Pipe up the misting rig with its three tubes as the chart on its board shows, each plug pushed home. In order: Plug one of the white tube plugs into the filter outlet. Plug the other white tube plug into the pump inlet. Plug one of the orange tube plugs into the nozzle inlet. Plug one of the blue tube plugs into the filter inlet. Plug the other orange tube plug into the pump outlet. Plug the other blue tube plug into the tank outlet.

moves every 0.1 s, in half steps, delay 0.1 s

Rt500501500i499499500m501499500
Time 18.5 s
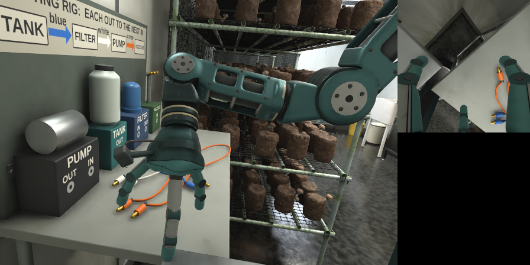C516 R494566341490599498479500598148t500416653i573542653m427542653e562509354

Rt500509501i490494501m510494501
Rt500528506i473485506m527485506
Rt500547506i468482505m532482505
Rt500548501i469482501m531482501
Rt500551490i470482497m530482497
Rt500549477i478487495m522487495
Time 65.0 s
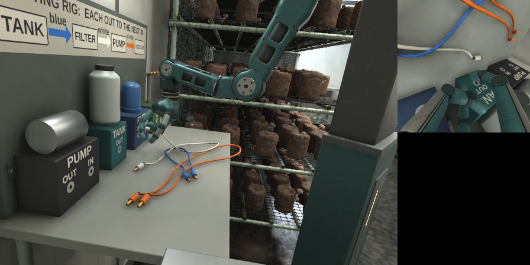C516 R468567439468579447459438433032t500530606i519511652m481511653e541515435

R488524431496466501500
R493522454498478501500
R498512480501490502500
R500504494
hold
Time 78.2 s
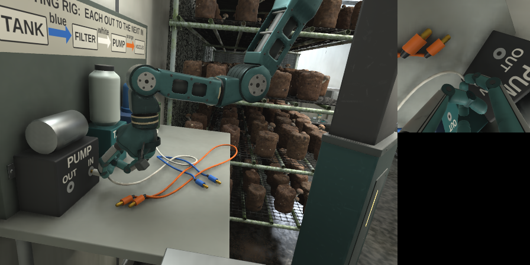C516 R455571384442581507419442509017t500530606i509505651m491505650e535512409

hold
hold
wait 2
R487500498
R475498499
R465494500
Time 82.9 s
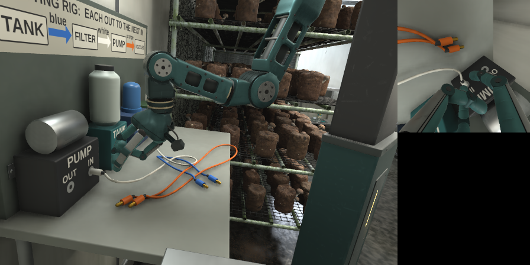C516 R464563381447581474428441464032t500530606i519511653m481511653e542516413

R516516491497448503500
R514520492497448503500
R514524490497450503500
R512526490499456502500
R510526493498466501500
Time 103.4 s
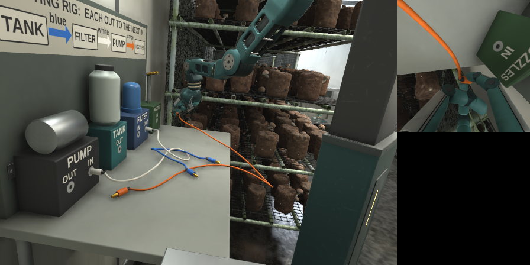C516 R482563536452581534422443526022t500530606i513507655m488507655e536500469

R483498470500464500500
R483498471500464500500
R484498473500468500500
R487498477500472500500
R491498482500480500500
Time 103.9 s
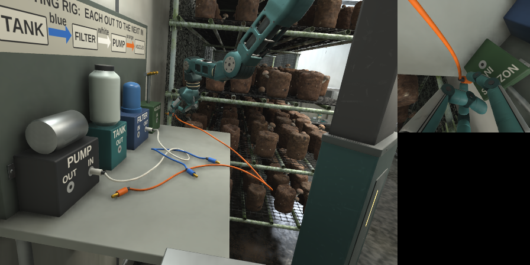C516 R478563528444581518418443500022t500530606i513507655m488507655e536502466

R494498487498486501500
R498500492498492501500
hold
hold
R501500502
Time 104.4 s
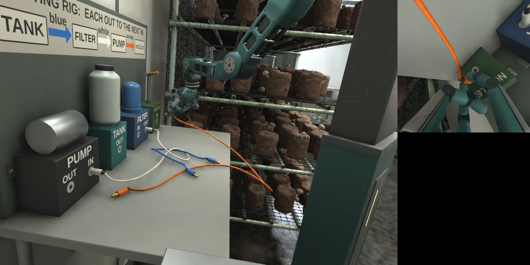C516 R476562525442581510419442491022t500530606i513507655m488507655e536502466

hold
R500500500
R498510494
R495522491
R492528488
R488526489502500499500
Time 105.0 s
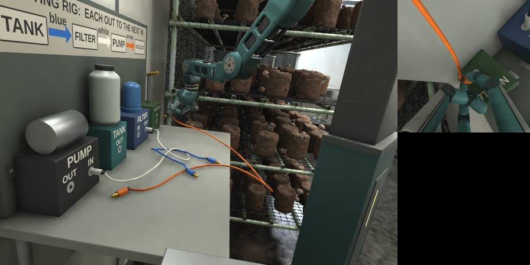C516 R475565524442581510419442491022t500530606i513507655m488507655e536502465

R485520492
R484516494
R483508499
R485504500
R486500502
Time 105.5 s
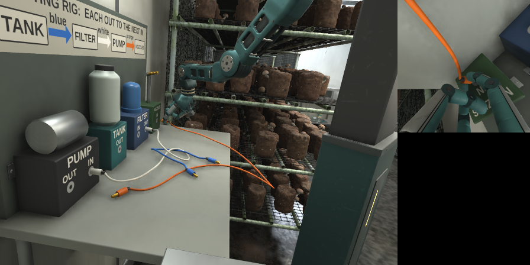C516 R471570522442581511419443491022t500530606i513507655m488507655e534501465

R487502500
R490500501
R492500500
hold
hold
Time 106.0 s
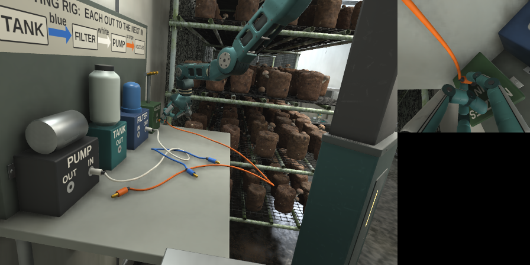C516 R469570522442581511418443491022t500530606i513507655m488507655e531499467

hold
R492498502
R487498504
R482498503
R482498503
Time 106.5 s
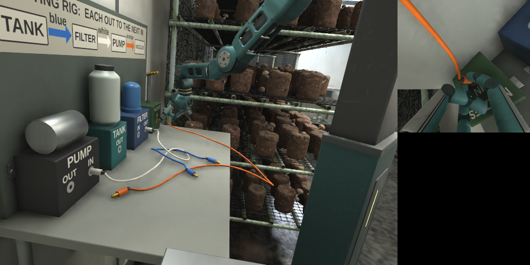C516 R469570523442581511418443491022t500530606i512507655m489507655e531498467

R482498503
hold
R494500502
R498500501
R498500501
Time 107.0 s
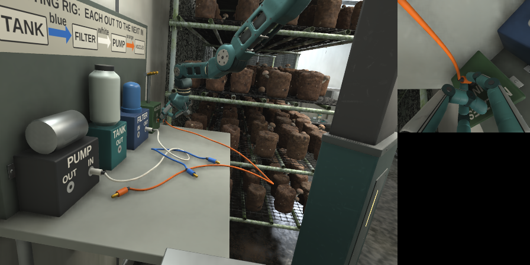C516 R467570523442581511418443491022t500530606i512507655m489507655e529497468

hold
hold
Ri499499499m500500499
Ri507504500m489506500
Ri510506500m486508499
Ri510506500m486508499
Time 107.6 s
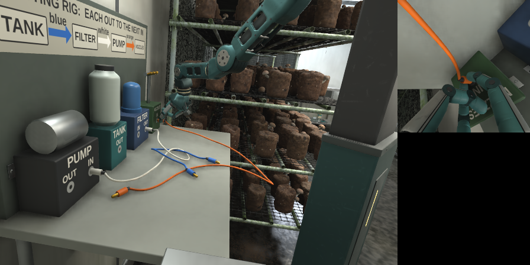C516 R467570523442581511419443491025t500530606i514508655m486508654e530497468

Ri503502500m498501500
Ri498499499m504498500
Ri496498498m506497499
hold
Rm502499499
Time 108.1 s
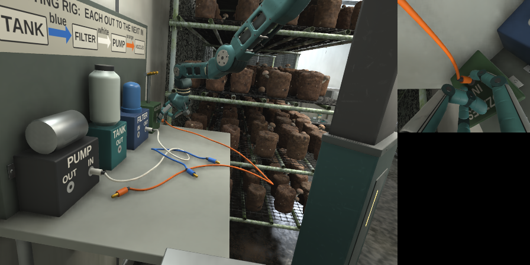C516 R467570523442581511419443491034t500530606i520511654m479512654e530497468

hold
hold
hold
R512504499500510500500
R522508496500520500500
R524510495500520500500
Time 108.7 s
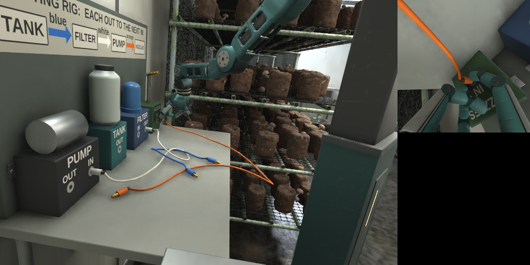C516 R469570523443581514418443495032t500530606i518511653m481511653e530498467

R516506497500514500500
R508504500
hold
hold
hold
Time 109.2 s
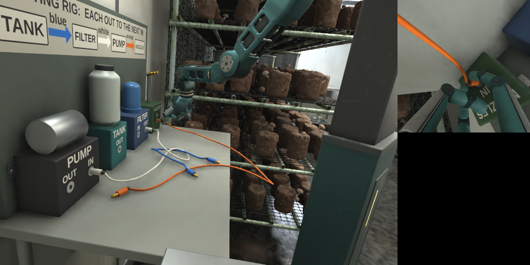C516 R472572522444581518418443502032t500530606i518511653m481511653e533501464

Ri492495500m508495500
Ri478487489m522487489
Rm521488489
Ri484491489m518490488
R502500499i475486480m524486481
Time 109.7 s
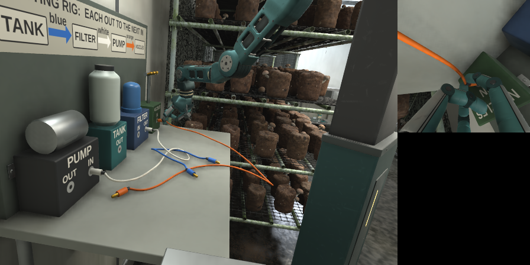C516 R471572522444581518418443501019t500530606i510506651m489506651e533501464

hold
Rm524486481
Ri477487482
hold
hold
R491498498
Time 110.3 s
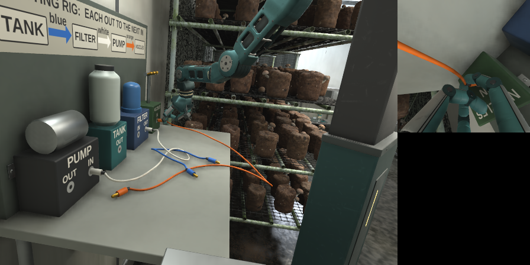C516 R471572522444581519418443502018t500530606i509505650m490506650e533501464

R479496498
R470494498
R465494500
R460494499
R456492498
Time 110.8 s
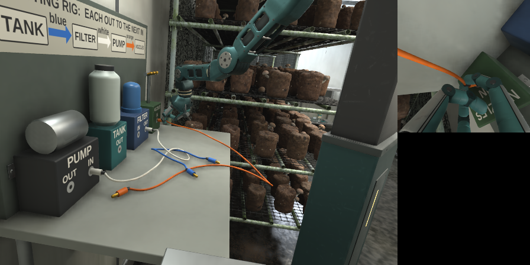C516 R470572522445582518417444503016t500530606i508504648m491505648e530499466

R456488500
R455486503
R456486507
R455488509
R455492509
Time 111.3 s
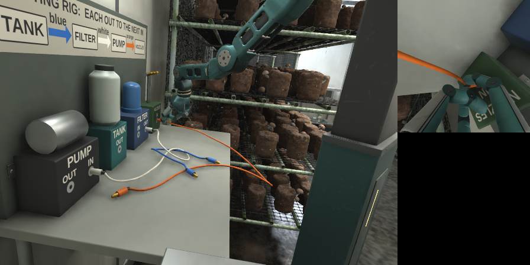C516 R470572522446582518417445504016t500530606i508504648m491505648e529498466

R457494508
R492504500499500498500 B500500500
hold
hold
R494498500
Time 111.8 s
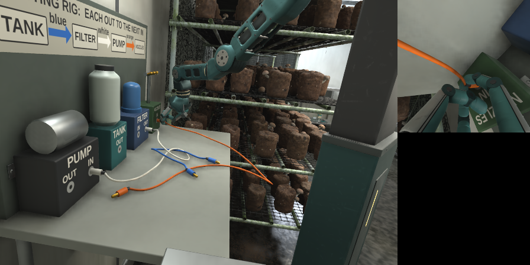C516 R469573522447583518416446505017t500530606i509505649m491505648e529497467

R496498499
R496498501
Ri497498495m504498495
Ri513507498m487507498
Rm487507498
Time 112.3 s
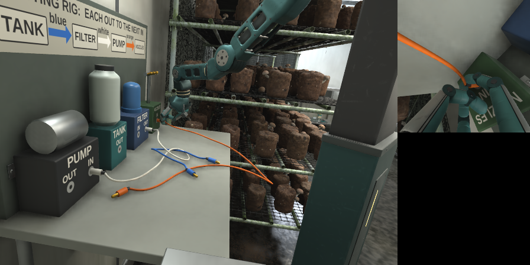C516 R469573522447583518416446504019t500530606i510506648m490506648e529497467

R498498499i513507497m487507497
Ri509505500m492505501
Ri501501504m499501504
Ri496498505m504498505
Ri495497505m505497505
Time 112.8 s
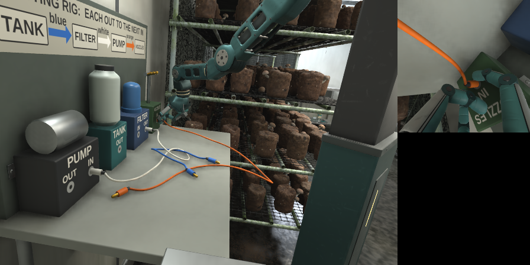C516 R469572522447583518416445504039t500530606i524514649m477514648e529497467

R499502498
hold
hold
hold
R504488499
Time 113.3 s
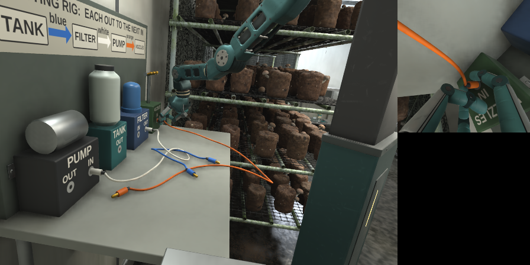C516 R469573522447583518416445504033t500530606i519511652m481511652e529497467

R508476498500498500500
R514468492500488500500
R519470486498474501500
R521478479499462502500
R521484473497454503500
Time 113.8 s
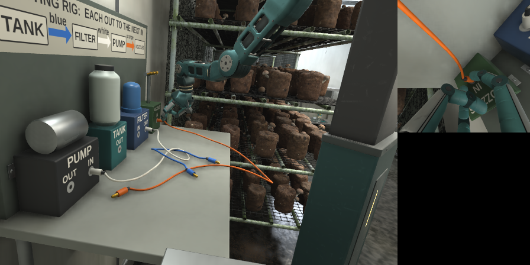C516 R472566520445583511417445494033t500530606i519511652m481511652e533501464

R520490467496448501500
R518492463496446501500
R521494456498444501500
R523496450498444501500
R521496444496444501500
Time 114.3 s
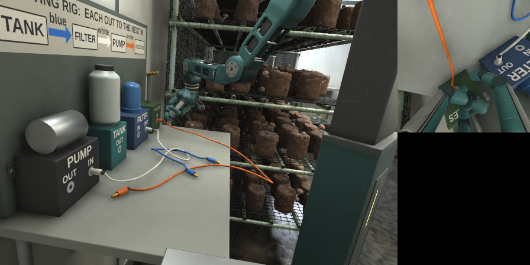C516 R477564509446582482429444458032t500530606i519511652m481511652e538505462

R520498440496444501500
R521500436496444501500
R521502429496444499500
R520502425496444499500
R519502424498442499500
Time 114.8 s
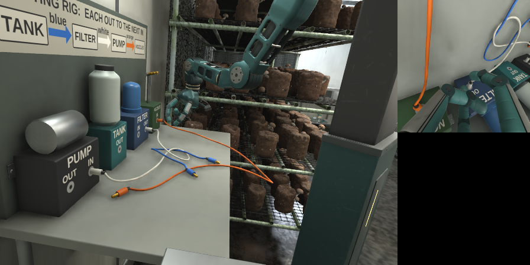C516 R483564492461581456457442431032t500530606i519511652m481511652e542509457

R520504419497444497500
R519504415497444497500
R520506411495444497500
R519506407496444499500
R520506405497444497500
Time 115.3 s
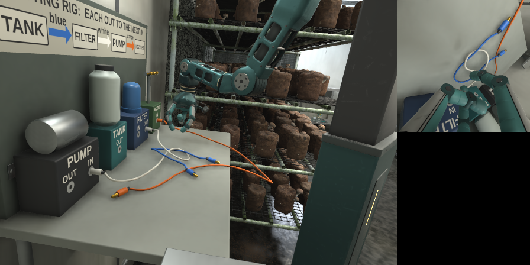C516 R489565470490580441495440420032t500530606i519511652m481511652e544513448

R521508402499444496500
R520510398497444497500
R520512396497444497500
R519512394499444496500
R519514394499446496500
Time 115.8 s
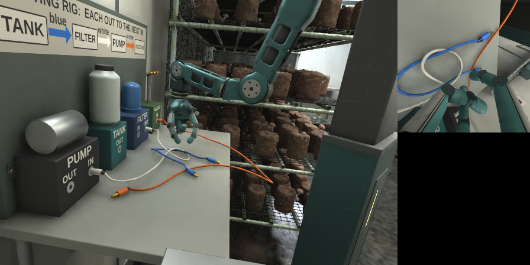C516 R495567444523579443532439428032t500530606i519511652m481511652e547517436

R519516401499448496500
R517518410498452499500
R515518431498466499500
R510516455499480498500
R504508478
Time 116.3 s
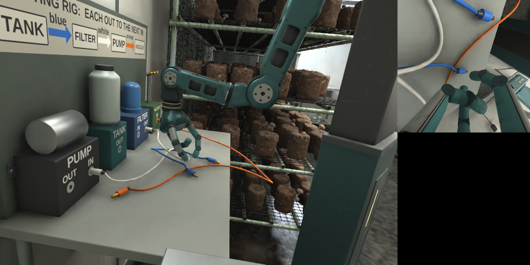C516 R501572421545578457557438446032t500530606i519511652m481511652e550518427

hold
R500500500
hold
R500502500
R502512499498502501500
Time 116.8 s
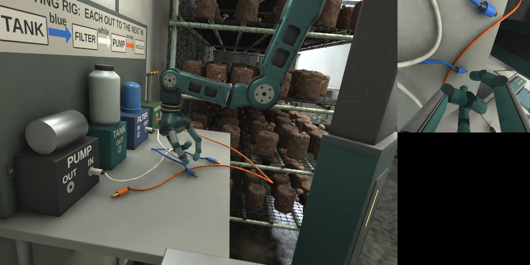C516 R501572420546578458557437447032t500530606i519511652m481511652e550518427

R506524500
R506530500500504500500
R504530501500504500500
R500528500500504500500
R500522500
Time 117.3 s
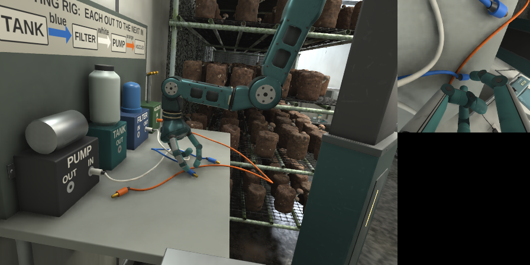C516 R502579420545578456556437446032t500530606i519511652m481511652e551519427

R500516500
R500510500
R500506500
hold
hold
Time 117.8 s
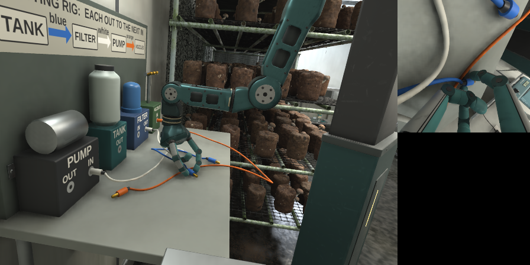C516 R502582420545578456556437446033t500530606i519511652m481511652e551519427

Ri499500501m500500501
hold
R500498500
R500498500501502502500i499499500
hold
R501500502
Ri500500499
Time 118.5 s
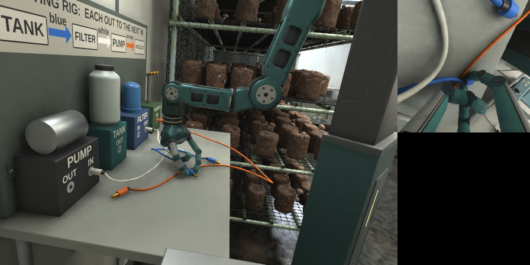C516 R502582420544578456556438445032t500530606i518511653m481511653e551519427

hold
Ri491495500m509495500
Ri484491496m517490495
Ri483490495m520489493
Ri479488490m522487489
Ri478487488m523486486
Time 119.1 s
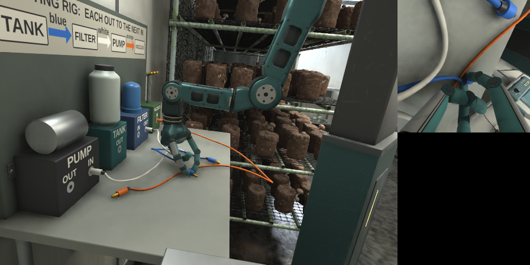C516 R502581420544578456556438445023t500530606i514508654m487507653e551519427

hold
hold
hold
hold
hold
R498494501502502499500
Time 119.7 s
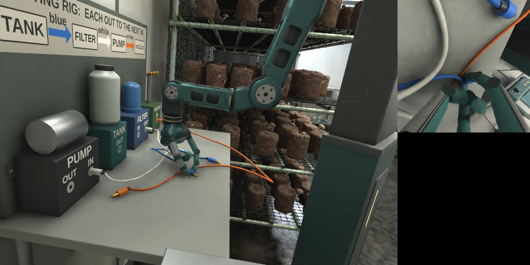C516 R502581420544578456556437445022t500530606i513508654m488507654e551519427

R496482501502506499500
R492468502500512500500
R490464503500518500500
R490472503500518500500
R492482502500514500500
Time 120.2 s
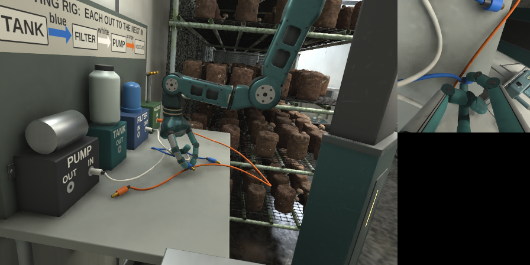C516 R500575420540578452550438440022t500530606i513507654m488507654e551519427

hold
hold
hold
hold
hold
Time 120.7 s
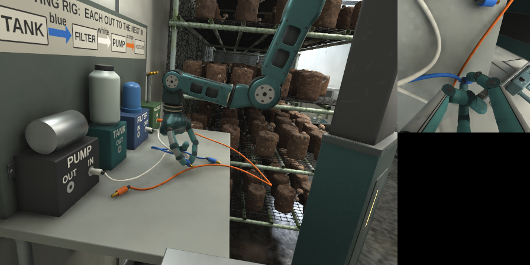C516 R499573420537578450547438438022t500530606i513507654m488507654e551519427

R494494502499508498500
R488490501499516498500
R482486503500526500500
R478484504500534500500
R476482505498538501500
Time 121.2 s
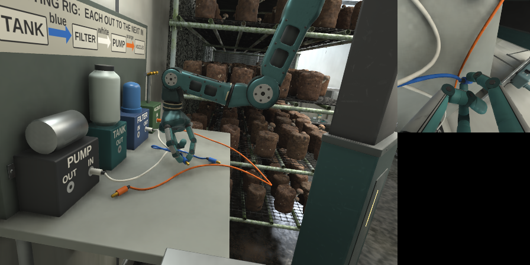C516 R496571421531578445538437432022t500530606i513507654m488507654e550518428

R477484507498538501500
R476488509500538500500
R474490512500538500500
R476492517500538500500
R475492522500538500500
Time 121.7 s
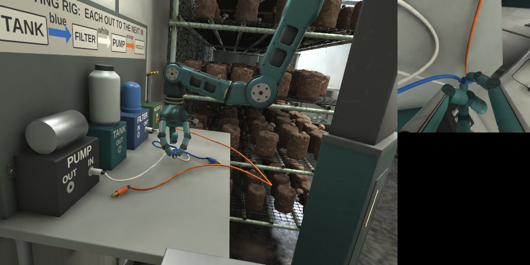C516 R489568423510577438513437424022t500530606i513507654m488507654e549518429

R476492526500538500500
R477492528500538500500
R477494530500538500500
R478496531500536500500
R480496531500536500500
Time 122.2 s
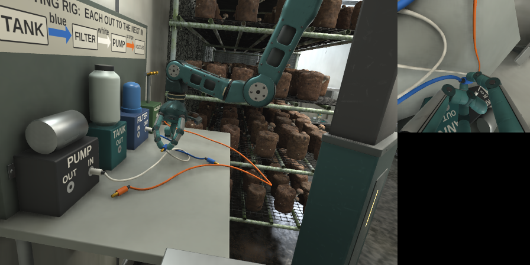C516 R482566430488577438487437424022t500530606i513507654m488507654e549518431

R482496530500538500500
R484494530500538500500
R486496529500538500500
R484496532500538500500
R485496534498538501500
